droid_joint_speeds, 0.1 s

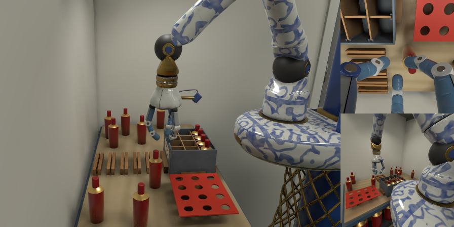R joints -38 32 -31 111 22 43 -65, 477 94 163, 0 -1 -100, 50 86 -1, 27, tips 0 -22 146, 18 11 146, -19 11 147. Torso joints 578. Base. Camera 583 880 485, -14 -94 -31, -99 14 4

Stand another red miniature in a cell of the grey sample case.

[-0.03, 0.19, 0.03, -0.30, 0.11, 0.14, 0.06, 0.81, 0.000, 0.000, 0.000, 0.000, 0.000, 0.000, 0.000, 0.000, 0.000, 0.008, 0.000, 0.000, 0.00]
